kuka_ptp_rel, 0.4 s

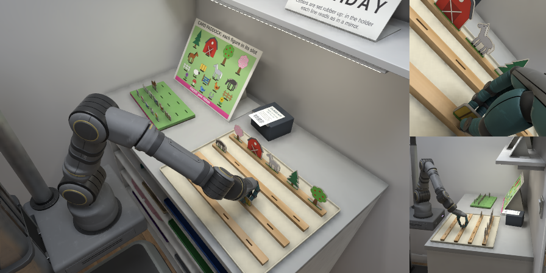R joints 43 16 -6 109 57 38 -89, 435 -272 38, 9 0 -100, 100 -2 9, 9, tips 13 29 105, 17 51 106, 4 50 105. Torso joints 455. Base. Camera 37 -617 769, 43 59 -68, 80 -59 -1

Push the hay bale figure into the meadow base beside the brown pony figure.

GRIP(0.0)
SET_thumb({thumb_x 0.1, thumb_y 4.8, thumb_z 0.1})
SET_index({index_x 0.0, index_y -6.4, index_z 0.3})
SET_middle({middle_x 0.0, middle_y -5.4, middle_z 0.2})
